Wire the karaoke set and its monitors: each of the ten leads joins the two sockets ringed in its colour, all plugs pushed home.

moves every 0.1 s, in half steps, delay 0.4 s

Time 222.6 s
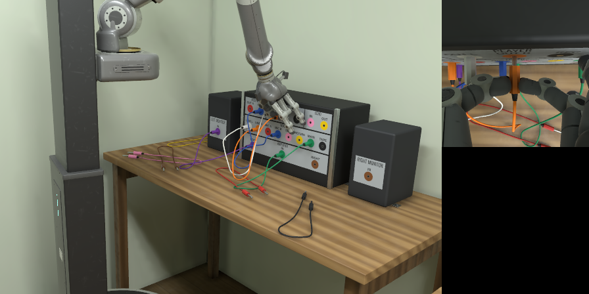C515 R554598698533589532561506421007t500483657i530594676m500513659r470594676e496450644

R477486479504496494500t500500499
R471496473509494490500t500501500i500511494m500501500r500511495
R474506478509494490500i500520489r500517491
R484514485506496493500r500520488
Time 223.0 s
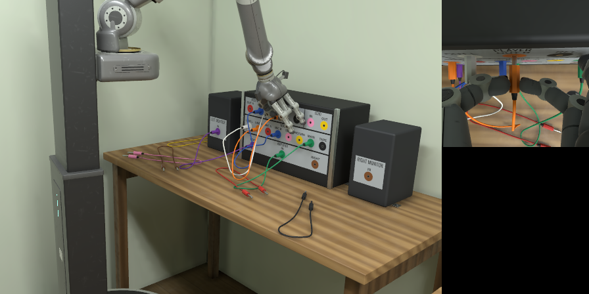C515 R554597698533589532562505421011t500481658i530594676m500515660r470594676e495449644

R492514495503498497500i500514491r500518488
Ri500512491r500513490
Ri500510492r500508494
Rr500504496
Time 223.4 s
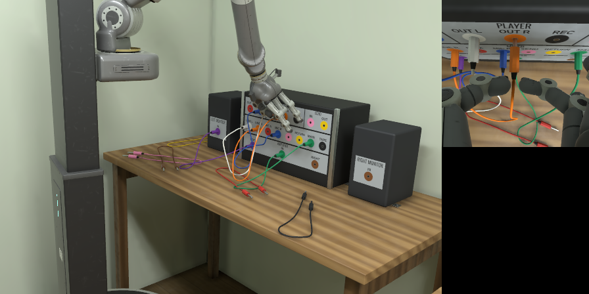C515 R548596692538584538565505424010t500482658i530609669m500515660r470607670e495450631

Rt500501500i500503497m500499500r500502498
Rt500505500m500496500
Rr500503497
Rt500504500m500495500
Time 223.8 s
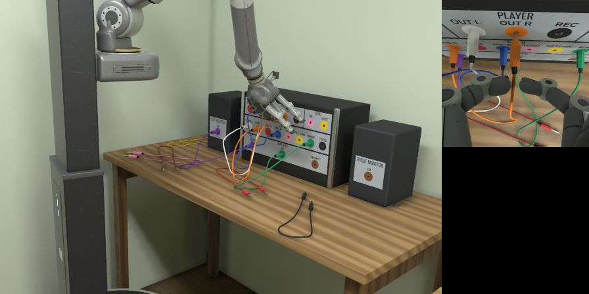C515 R548598692538584539566505425010t500482658i530622660m500515660r470622659e495451630

Rt500504500m500495500
Rt500504500m500495500
Rt500504500m500495500
R503500503t500504500m500495500
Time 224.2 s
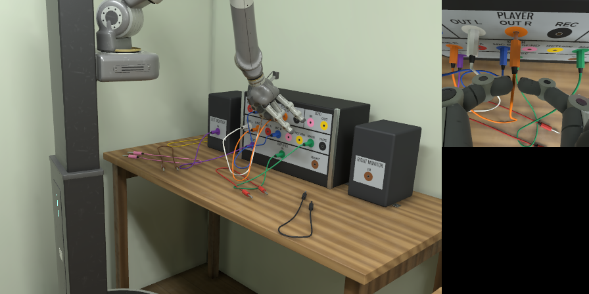C515 R548598692538584539566505425004t500485658i530624657m500513660r470620661e495451630

R510500509t500500499m500494499
R516500515t500506496i500498502m500490494r500503497
R522500519t500514491i500496504m500479485r500500499
R528498524t500521486i500493506m500470476r500497503
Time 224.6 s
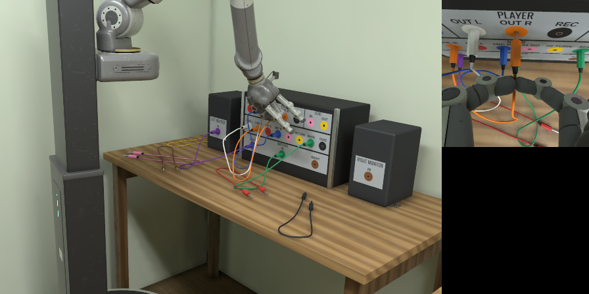C515 R548598692538584539566505425000t500488659i530624657m500509661r470620661e495451630

R533496526t500521486i500492506m500469475r500495504
R525500521i500492506r500495504
Ri500492506r500494504
Ri500492505r500495504
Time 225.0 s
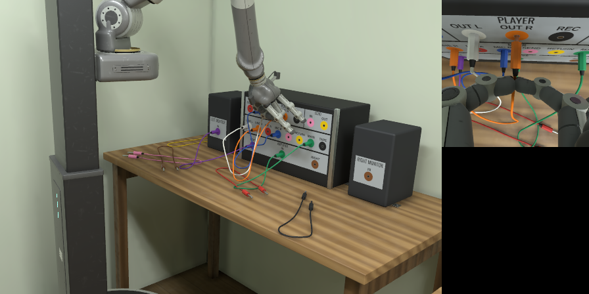C515 R549598694538584539565505425000t500488658i530622659m500508660r470617663e496452631

Ri500492505
Ri500492505
R514498510t500516489i500498501m500474480r500503498
R505498502t500503496i500509494m500491492r500508494
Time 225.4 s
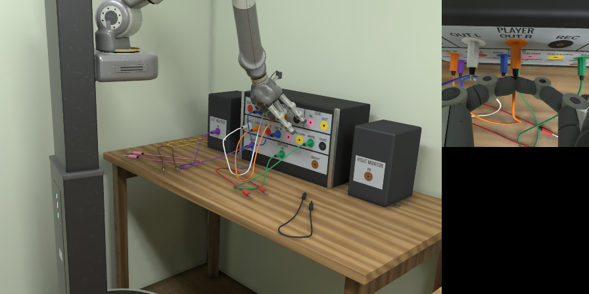C515 R551598695538584539565506425000t500489658i530611668m500508660r470608670e496452633

R499500498t500490501i500518487m500509499r500512491
R499500498t500487500i500517487m500514500r500508493
R488494490t500487501i500510493m500516501r500507494
R469486473500502500500t500493500i500505496m500508501r500505496
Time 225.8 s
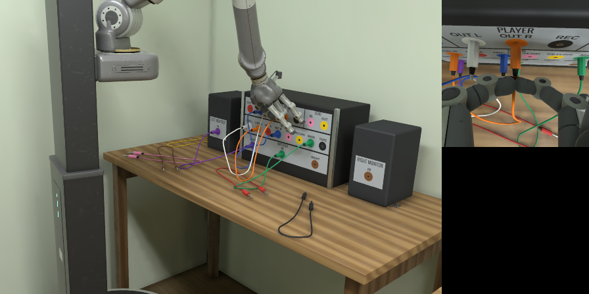C515 R550598695538584539566505425000t500488658i530607670m500508660r470612668e496452632

R449480455500510500500t500498500r500505496
R437482445500518500500r500505496
R439494450497526499500r500505495
R452508463497532499500r500504496
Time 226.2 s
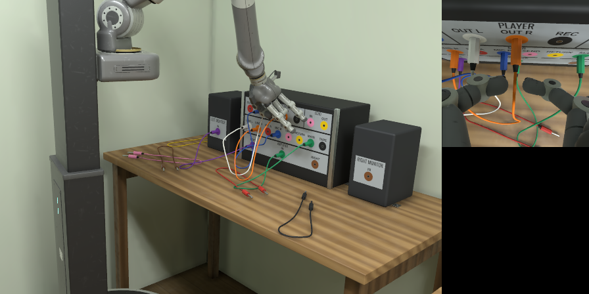C515 R548597693538584539566505425021t500477658i530624657m500521660r470616664e496451631

R466518472496534500500r500504496
R476522475496536500500r500503497
R481522477496536501500e513508557
R482524481494534502500e513512557
